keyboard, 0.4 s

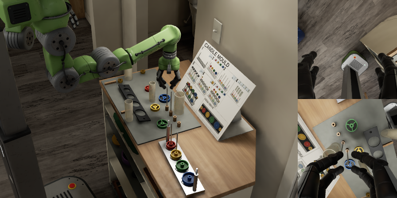R 91 1018 1426, 0 100 0, -100 0 3, 16, tips 19 -16 146, 18 16 146, -18 16 146, -18 -16 146. L -459 951 1901, 0 100 0, 95 0 -32, 126, tips 18 74 147, 18 -74 147, -18 -74 147, -18 74 147. Base. Camera 1200, 0 61 79, 100 0 0

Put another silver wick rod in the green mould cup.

R> a5 f12 w37 q17
